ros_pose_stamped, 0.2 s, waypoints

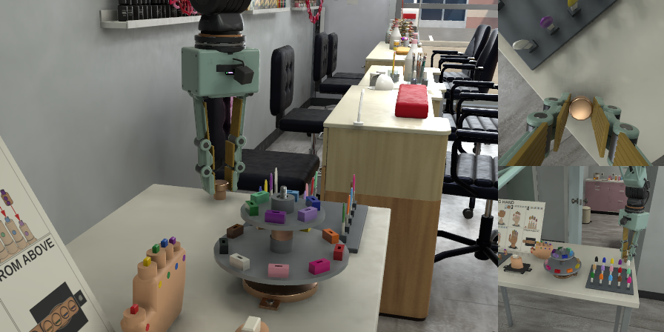R 846 -399 889, 0 0 -100, 72 69 0, 32. Camera 515 586 1215, 26 -93 -28, -96 -27 2
pose: {position: {x: 0.8458, y: -0.3991, z: 0.8890}, orientation: {x: 0.392, y: 0.920, z: 0.000, w: 0.001}}
gripper: {position: 0.0317}

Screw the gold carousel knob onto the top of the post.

pose: {position: {x: 0.8446, y: -0.3972, z: 0.8971}, orientation: {x: 0.399, y: 0.917, z: 0.001, w: 0.001}}
gripper: {position: 0.0000}
